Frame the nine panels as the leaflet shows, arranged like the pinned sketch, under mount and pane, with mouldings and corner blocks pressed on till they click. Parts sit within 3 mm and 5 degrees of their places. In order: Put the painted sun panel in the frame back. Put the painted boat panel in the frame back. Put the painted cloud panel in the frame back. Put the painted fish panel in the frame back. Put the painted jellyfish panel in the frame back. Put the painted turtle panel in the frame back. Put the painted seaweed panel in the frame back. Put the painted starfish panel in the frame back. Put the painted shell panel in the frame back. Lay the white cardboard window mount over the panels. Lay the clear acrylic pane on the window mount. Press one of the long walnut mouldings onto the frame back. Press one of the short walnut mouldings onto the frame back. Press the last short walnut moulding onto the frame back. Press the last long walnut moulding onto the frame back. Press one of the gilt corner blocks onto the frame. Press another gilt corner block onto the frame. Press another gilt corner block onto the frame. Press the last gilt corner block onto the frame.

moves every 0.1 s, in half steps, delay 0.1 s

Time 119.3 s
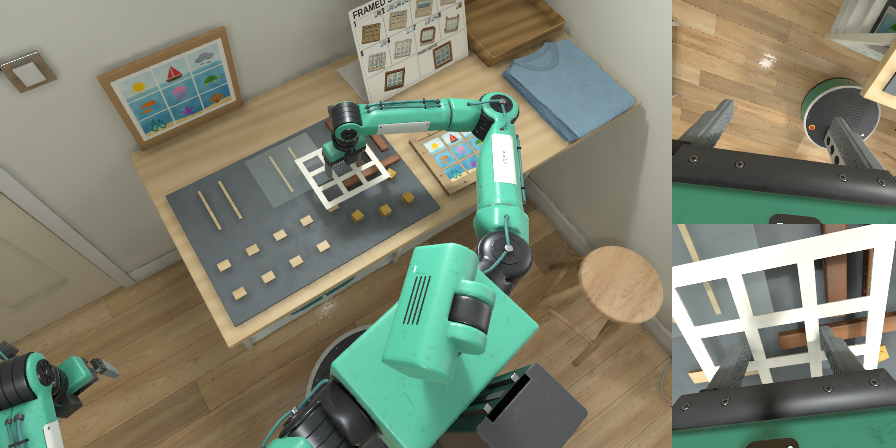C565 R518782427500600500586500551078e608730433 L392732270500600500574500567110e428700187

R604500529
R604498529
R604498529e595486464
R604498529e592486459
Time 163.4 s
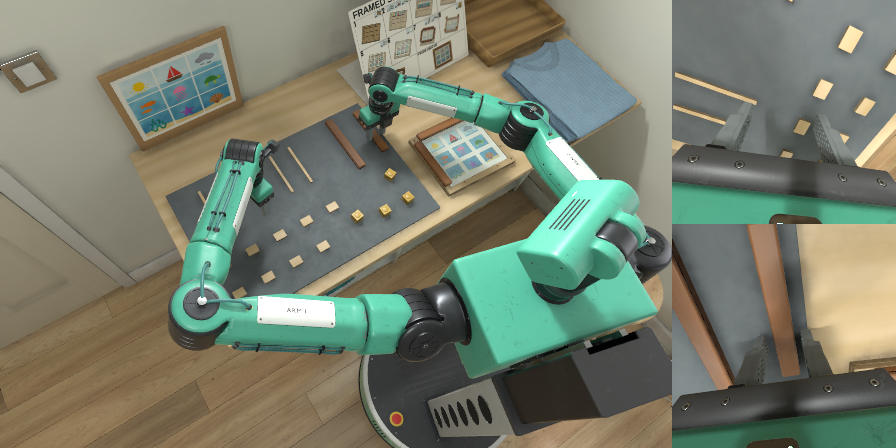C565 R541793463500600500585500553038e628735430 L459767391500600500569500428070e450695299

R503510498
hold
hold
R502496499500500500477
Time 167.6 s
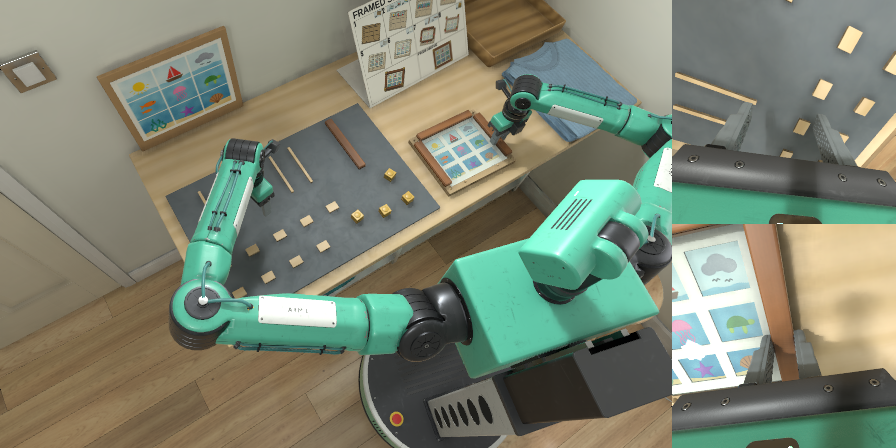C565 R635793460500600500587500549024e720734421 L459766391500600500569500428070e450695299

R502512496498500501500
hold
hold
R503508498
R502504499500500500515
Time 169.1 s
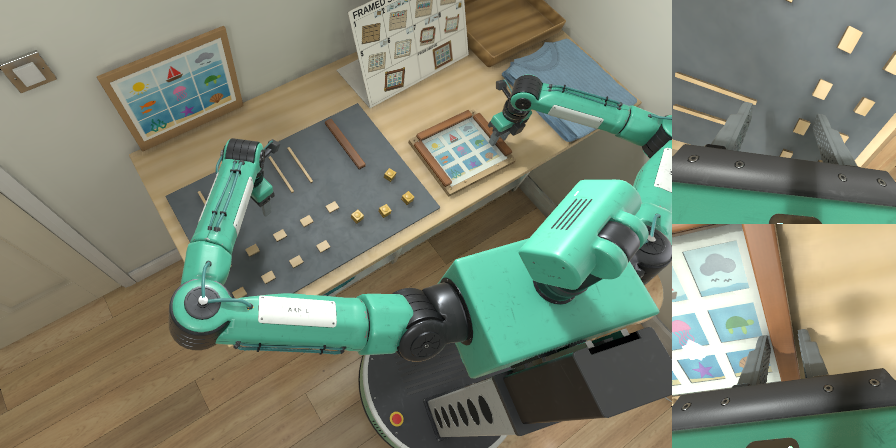C565 R635793460500600500587500549033e720735421 L459766391500600500569500428070e450695299

R476448496
R451442492500500500503
R426458489
R406478487500498500500e422488540
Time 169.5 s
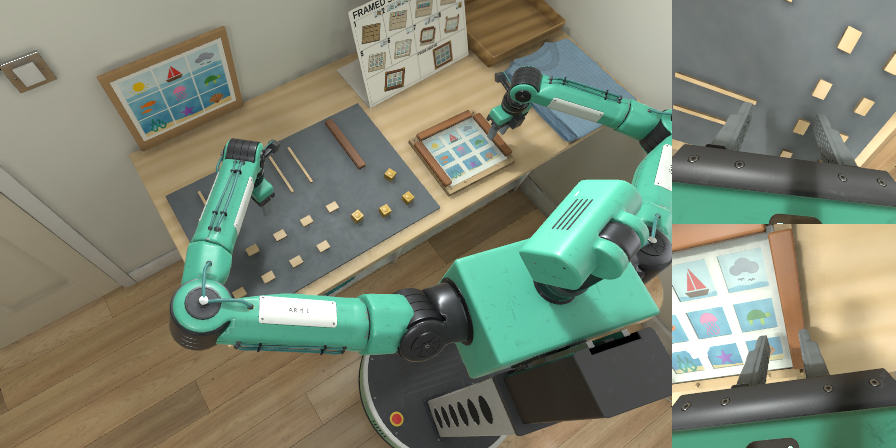C565 R629783459499600500587500549036e716732424 L459766390500600500569500428070e450695299

R399492484
R398496482
R399498484
R399498484500498500503
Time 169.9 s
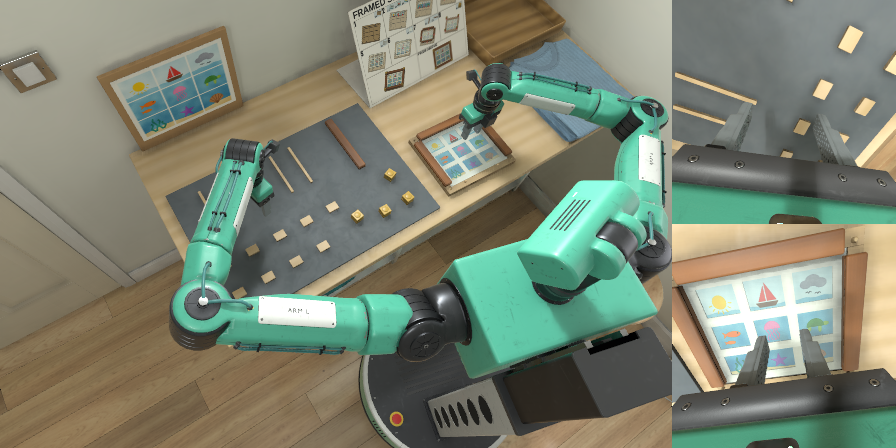C565 R607780456500600500587500550036e697730433 L459766391500600500569500428070e450696299

R399498484
R399498484e401496513
R399498484
R399498484 L503498498
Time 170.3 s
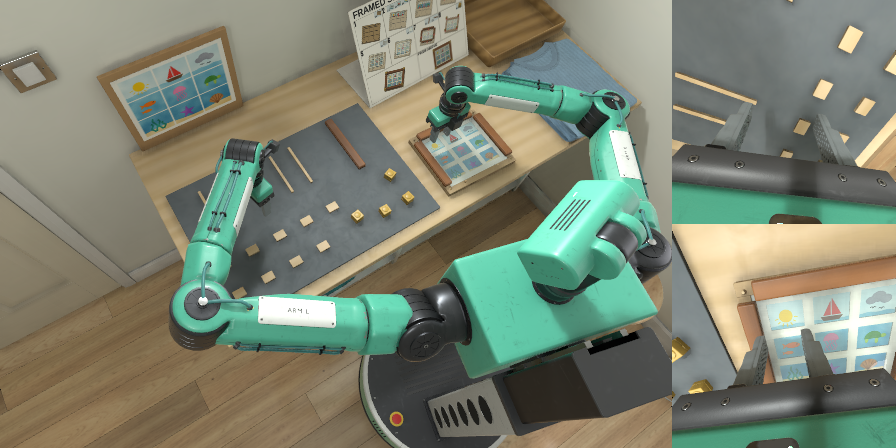C565 R584780453501600499586500551039e675730437 L459766391500600500569500428070e450696299

R399498484501498502500
R400498486
R400498486e397492485
R399498484
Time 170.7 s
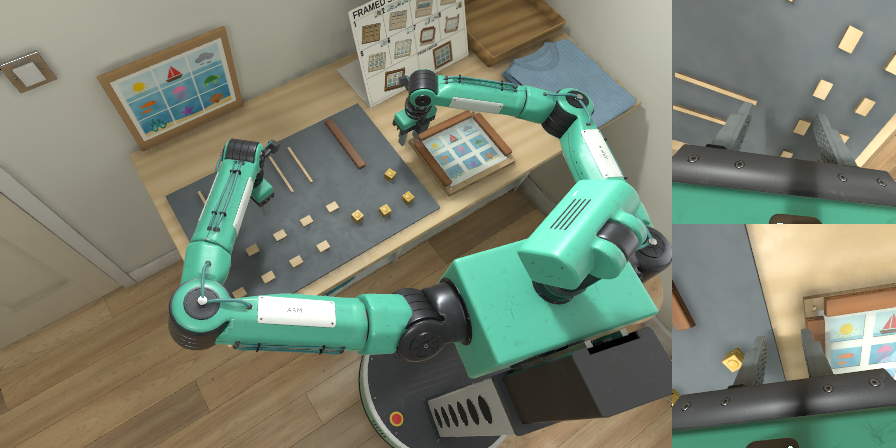C565 R561780450500600500586500551039e653731437 L459767391500600500569500428070e450695299

R399496484501498502500
R400500486
R406510487
R419520486
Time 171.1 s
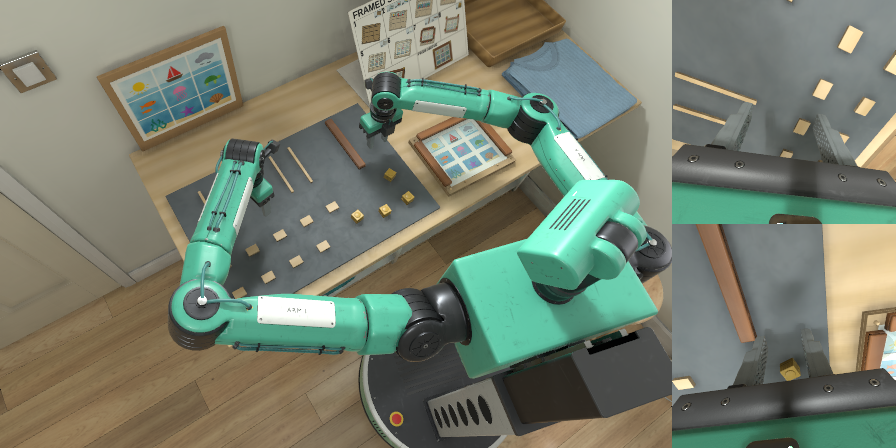C565 R538780447500600499585500552039e629729431 L459767391500600500569500428070e450695299

R450526491
R482526497
R498516501
hold
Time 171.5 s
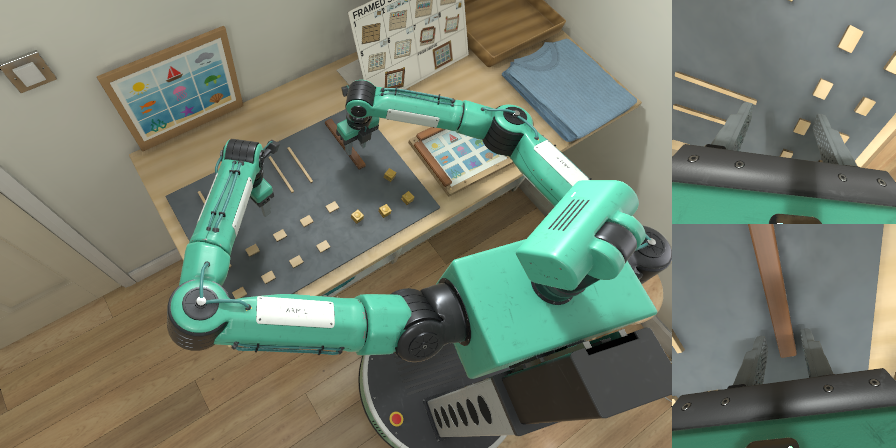C565 R525786445500600500585500552039e616732424 L458767390500600500569500428070e450695299

hold
hold
R499500503
R496506509500498500500
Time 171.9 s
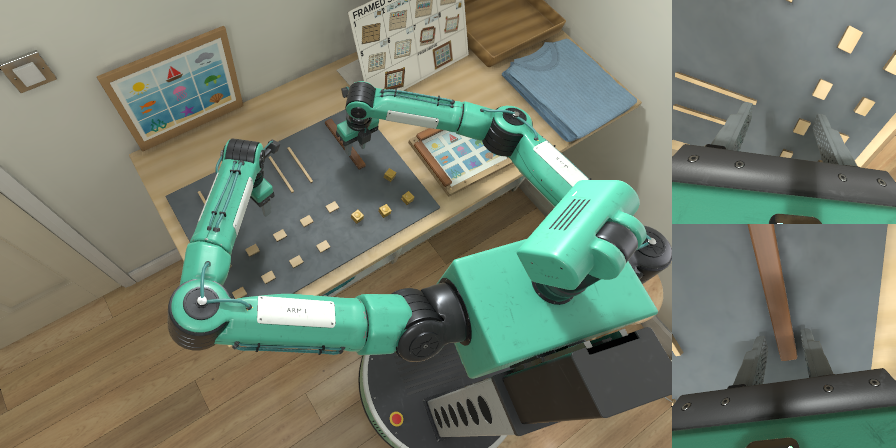C565 R525787446500600500585500552039e616732424 L459767390500600500569500428070e450695299

R494518509e480504486
R494528506e483508487
R499526503
R502518499
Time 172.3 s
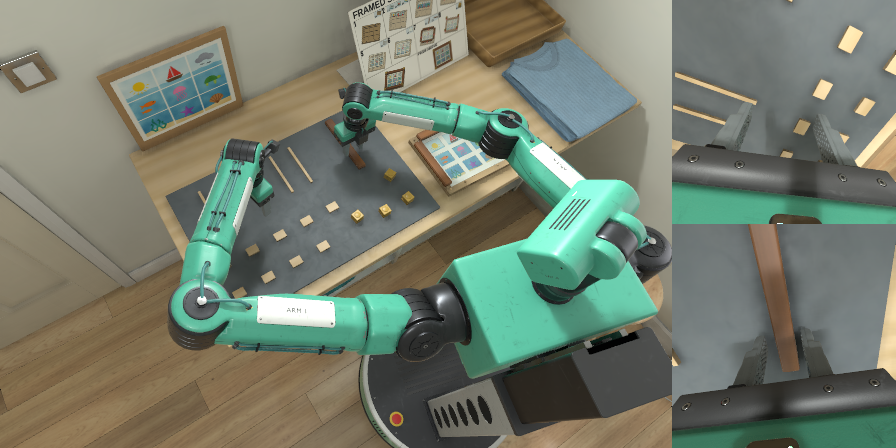C565 R523791448500600500585500553039e613733422 L459767391500600500569500428070e450695299

R502510499
R503508498
R503504498
hold
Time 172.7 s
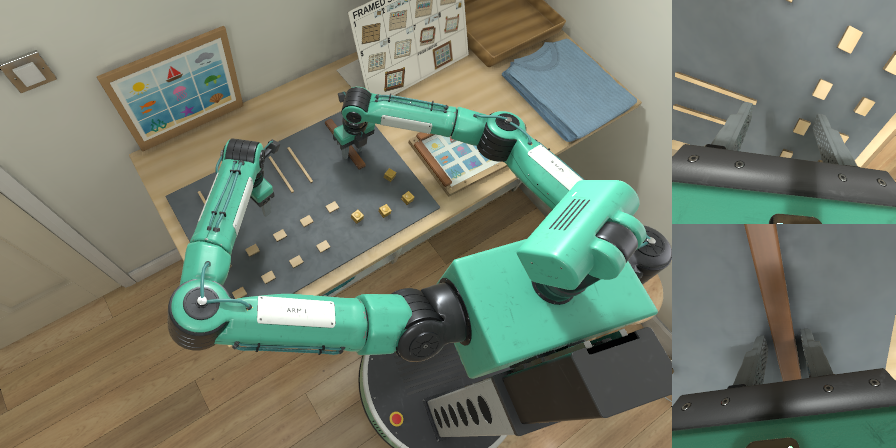C565 R523794448500600500585500553039e613735422 L459766391500600500569500428070e450695299

R502498499500500500477
hold
hold
hold
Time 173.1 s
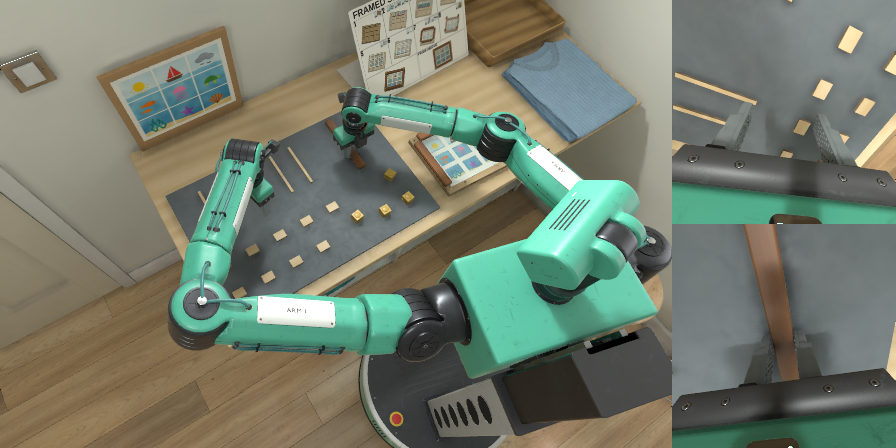C565 R523795448500600500585500553024e613735422 L459767391500600500569500428070e450695299

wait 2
R503482498
R508464498500498500500
R526444496500490500500
R548432494500480500500
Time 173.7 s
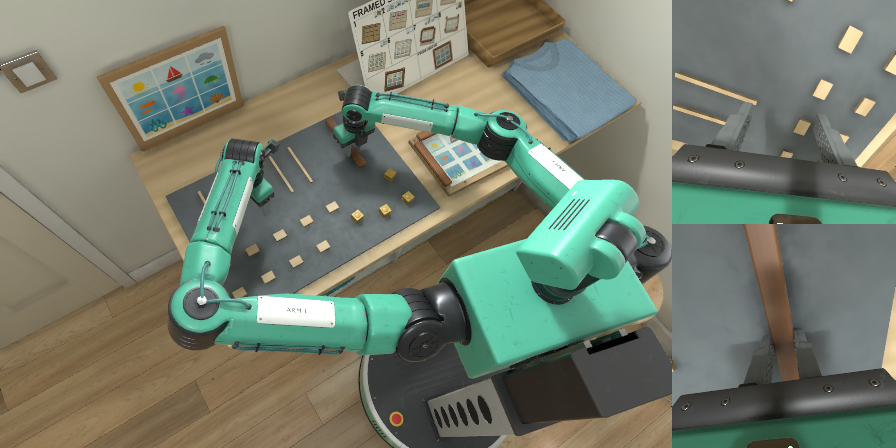C565 R523791448500600500585500553024e613733422 L459767391500600500569500428070e450695299

R570446493500472500500e568476539
R585470491500466500500e585490540
R593488491498464501500e590502537
R594498490497462499500e589502531
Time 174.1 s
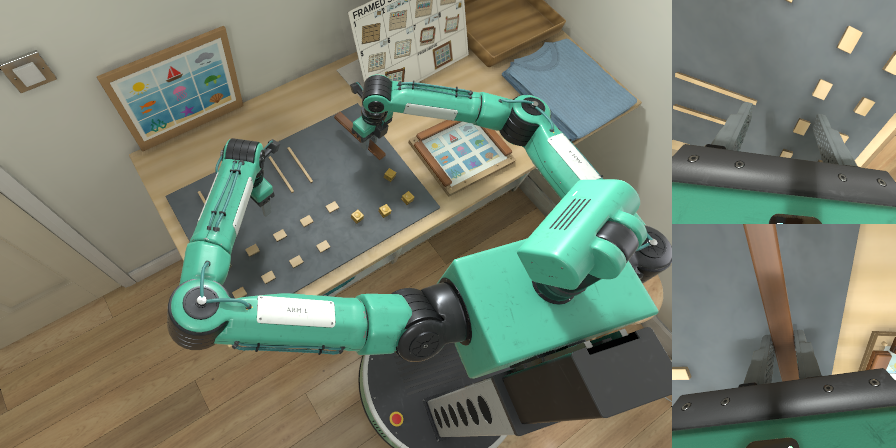C565 R537780446500600501572500569024e629729431 L459766391500600500569500428070e450695299

R593500488499462498500
R593498488499462498500
R594498490499462498500
R594500490499462498500
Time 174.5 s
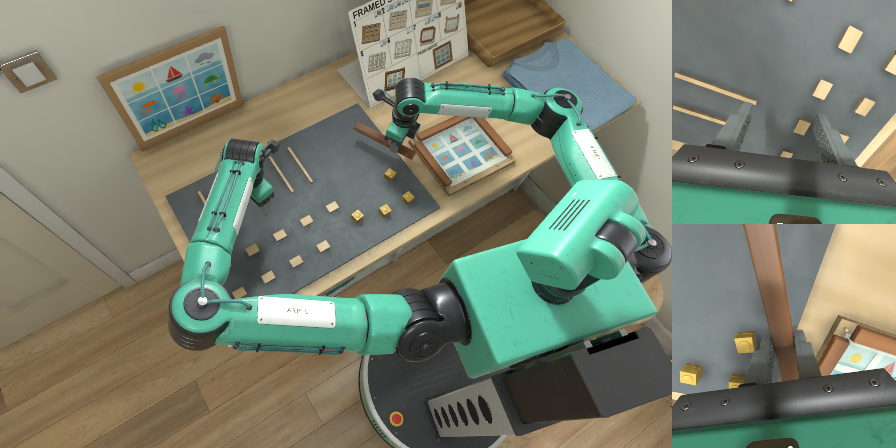C565 R557780444499600500549500587024e650729437 L459767391501600500569500428070e450696299

R593500488500462500500
R592500489500464500500e587498501
R593500491499464498500
R594498490499462498500
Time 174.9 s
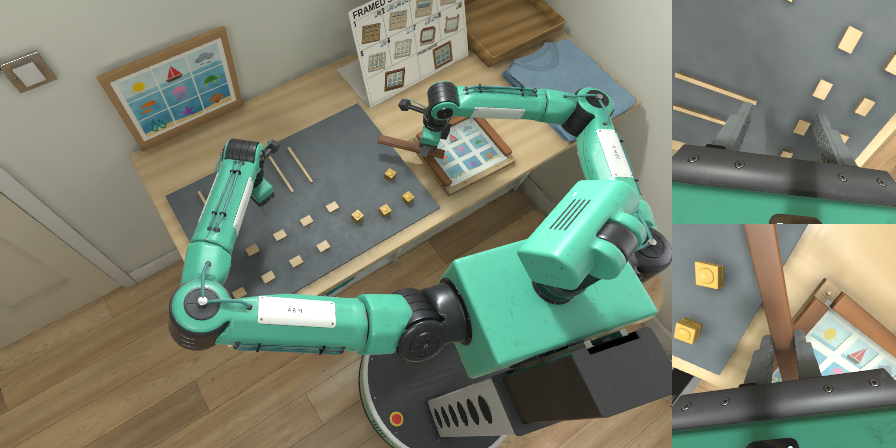C565 R577780441499600500522500597024e670730438 L459766391500600500569500428070e450695299

R593500488499462498500
R592500489500462500500
R592500489500462500500
R592498489499464498500
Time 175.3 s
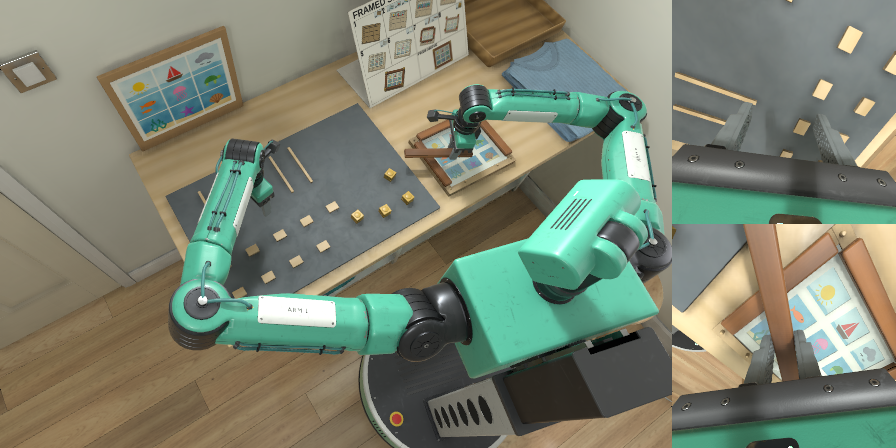C565 R597780439500600500493500600024e690730435 L459767391500600500569500428070e450695299

R592500489499464498500e583492471
R590504490500464500500
R585518491500464500500
R576532491499468498500
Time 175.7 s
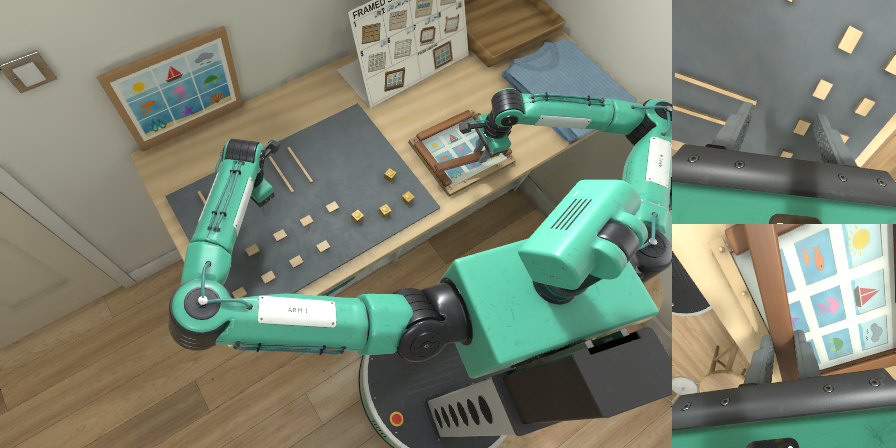C565 R617781437500600500465500594024e710729428 L459767391501600500569500428070e450695299

R548536494499482498500
R520530498500494500500
R504516500500498500500
R502504499
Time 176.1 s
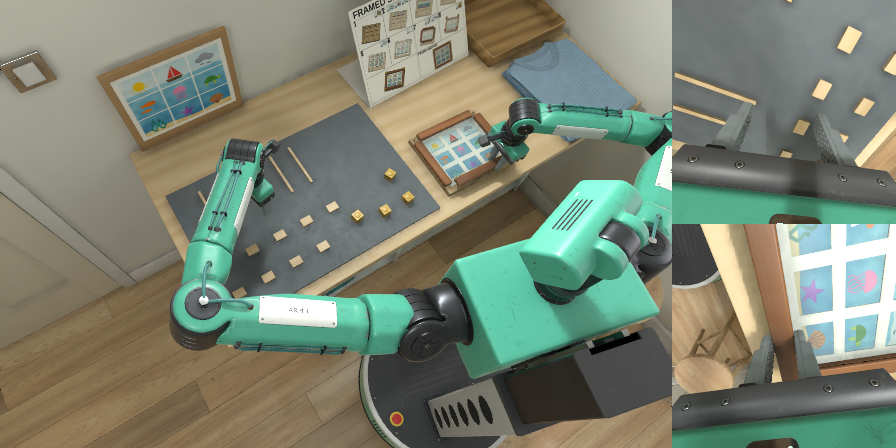C565 R628788435500600500451500587024e720732422 L459766391500600500569500428070e450695299

hold
hold
R502504499
R501508497
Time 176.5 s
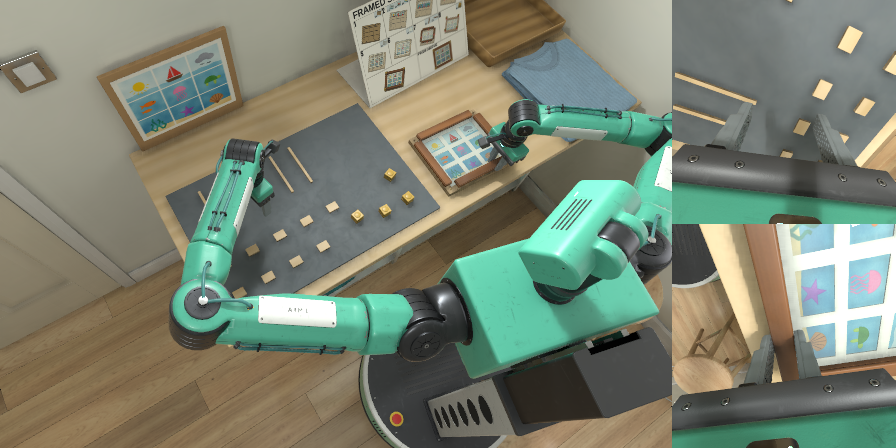C565 R628789435500600500451500587024e720733422 L459766391500600500569500428070e450695299

R501510497
R502512499
R503516498
R504520500
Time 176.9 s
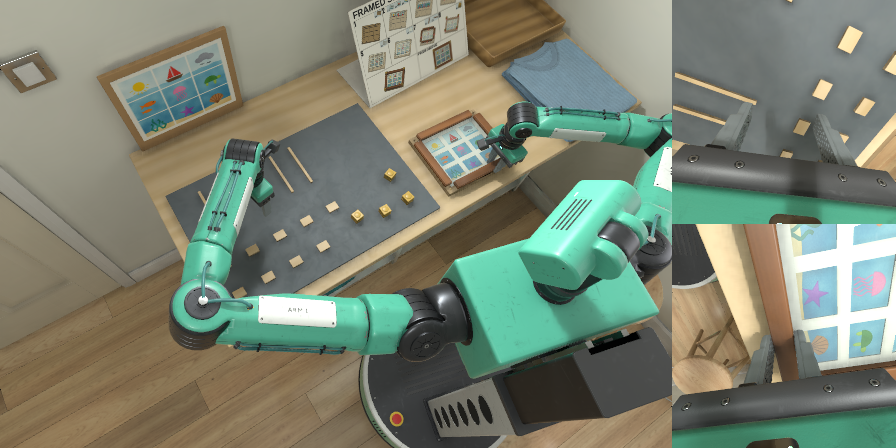C565 R628791435500600500451500587024e720734422 L459766390500600500569500428070e450695299

R503512501
R503512501
hold
hold
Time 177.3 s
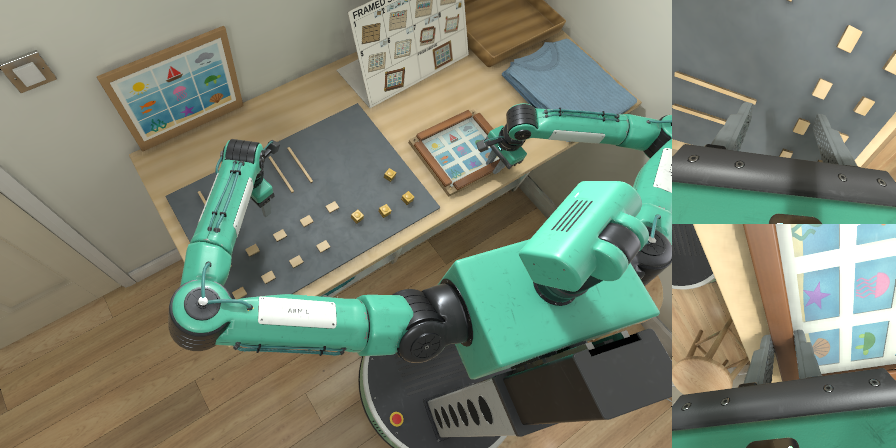C565 R628792435500600500451500587024e720734421 L459767390500600500569500428070e450695299

R503506501
R503502501500500500515
R503500501500500500509
R502498499
hold
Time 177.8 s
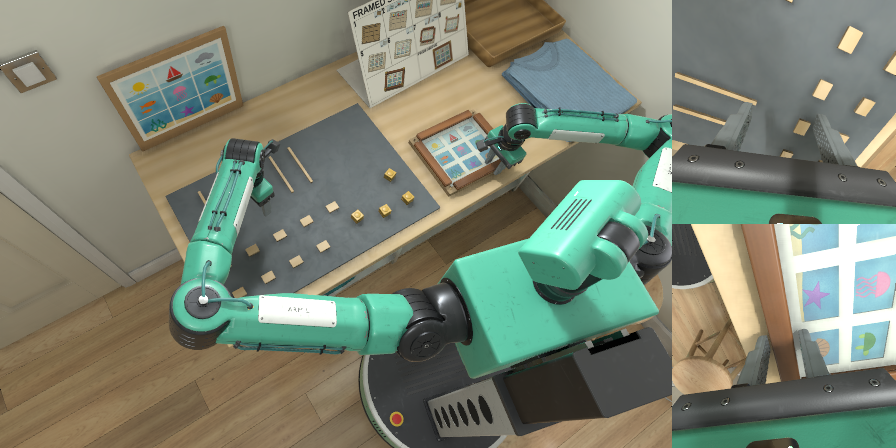C565 R628793436500600499451501587033e720735422 L459767391500600500569500428070e450695299

hold
hold
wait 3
R502482499
R498464497
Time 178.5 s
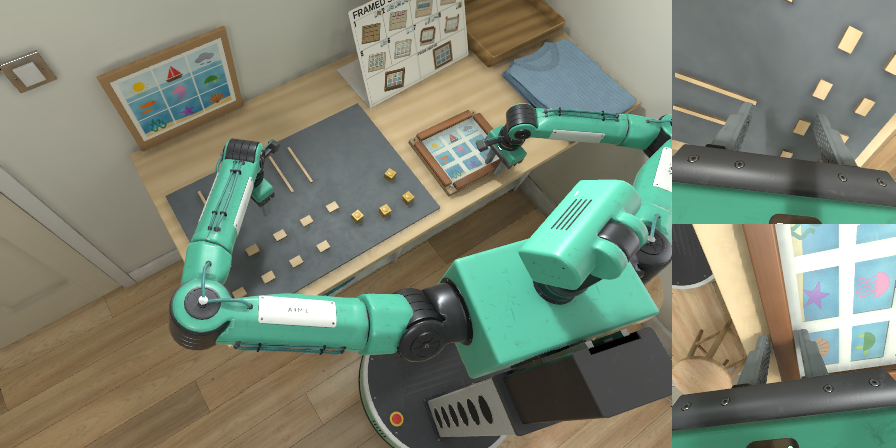C565 R628793435500600500451500587033e720734422 L459766391500600500569500428070e450695299

R478446487501496502500e480476514
R453438480501494502503e458472528
R429452471500492500500e428482539
R410476463499488498500e406494545
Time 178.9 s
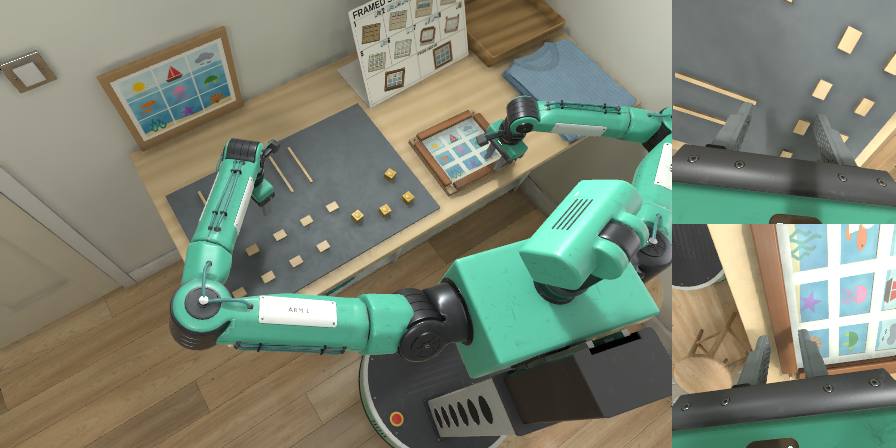C565 R623782433499600500449499586036e716730425 L459766390500600500569500428070e450695299

R401492459500488500500e395500542
R399498460500488500500e393502536
R401498459500488500500e394502529
R402500458501488502503e391502521
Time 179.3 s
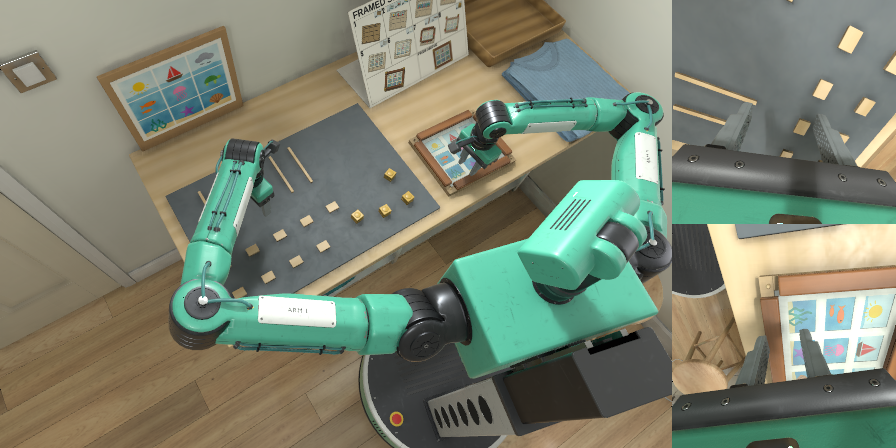C565 R601779425500600500441500581036e693729434 L459767391500600500569500428070e450695299

R402500458501488502500
R402498461501488502500
R405504462499488503500
R416514465498488501500
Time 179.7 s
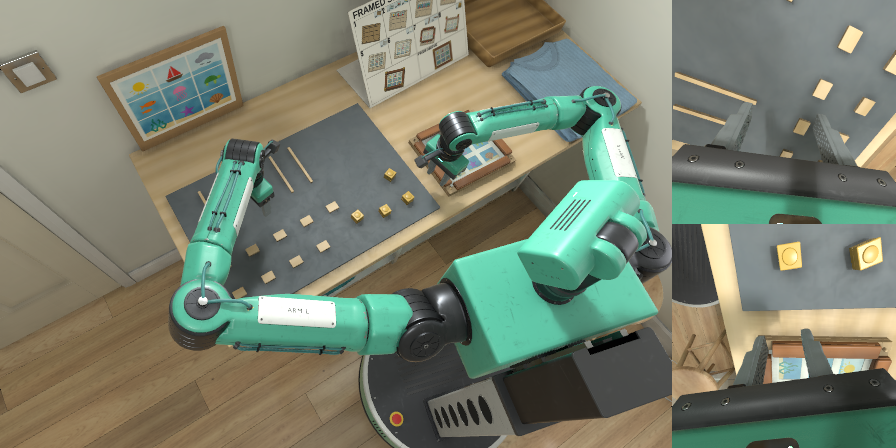C565 R578779417500600500434500575039e668729438 L459767391500600500569500428070e450696299

R446520476500492500500
R477522488
R495514496
R502504499
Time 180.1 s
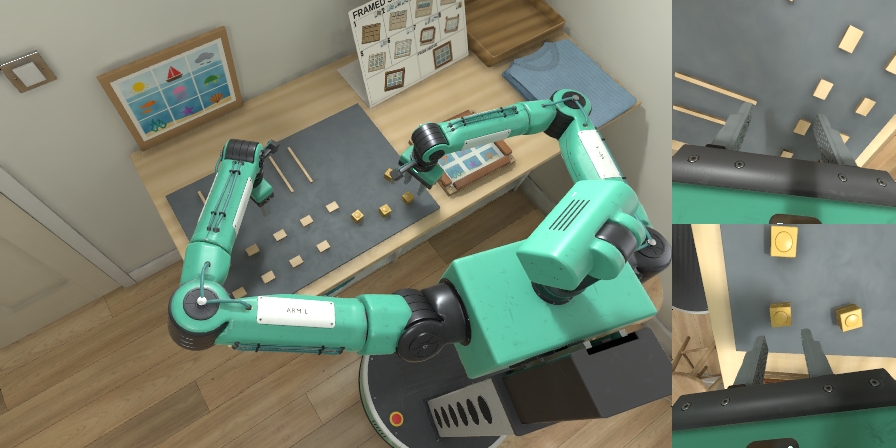C565 R565783412501600500430501571039e654732437 L458767391500600500569500428070e450696299

hold
hold
R499500494501502502500
R494504487501506502500
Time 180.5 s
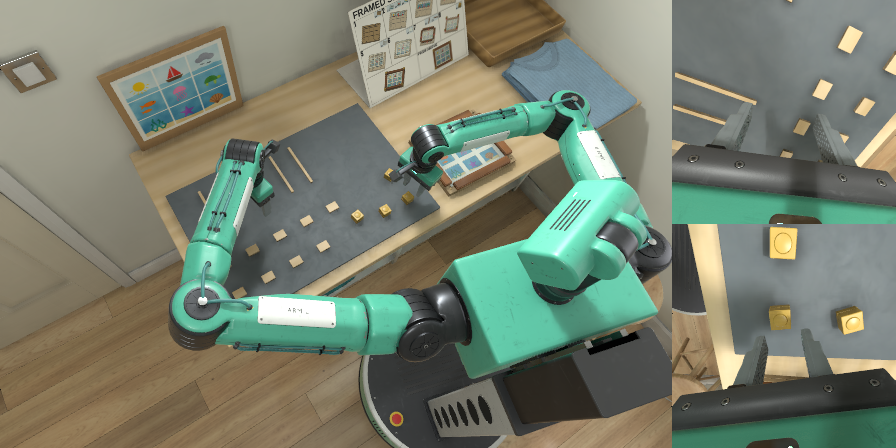C565 R565784412500600500430500571039e654732437 L459766391500600500569500428070e450696299

R492516486500510500500
R492524486500512500500
R498524492500510500500
R501518497500508500500
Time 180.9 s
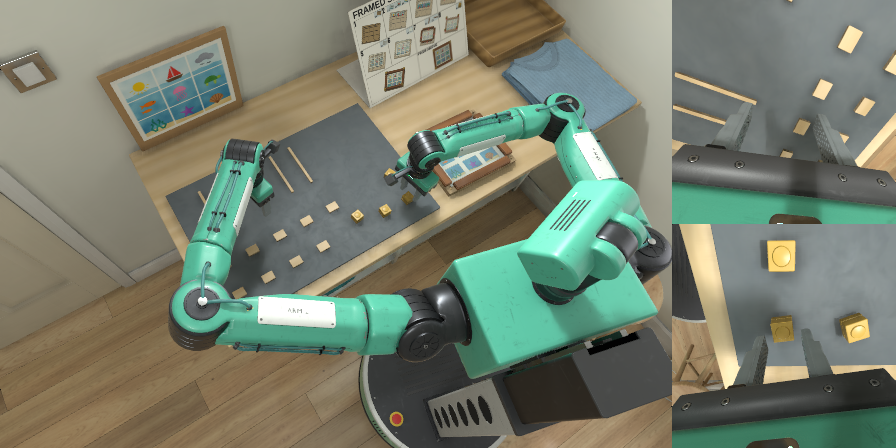C565 R563788409500600500435500576039e651734436 L459767390500600500569500428070e450696299

R502514499
R503510498
hold
hold
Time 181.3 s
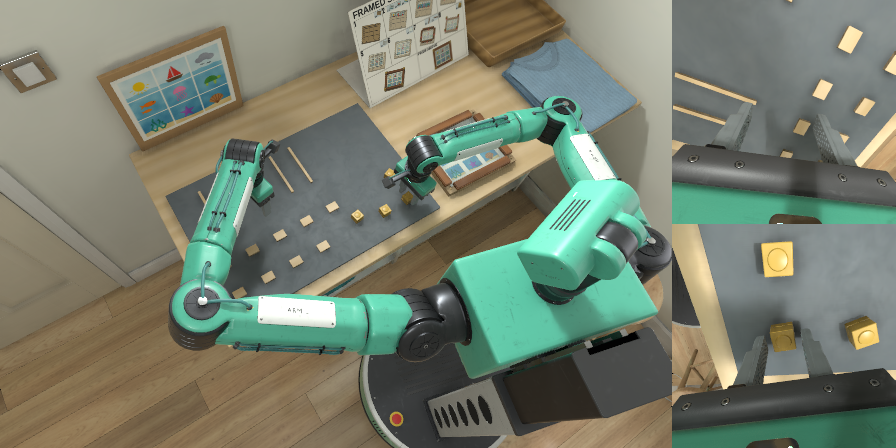C565 R563791409500600500437500578039e651736436 L459767391500600500569500428070e450696299

R502498499501500502479
Re500496500
hold
hold
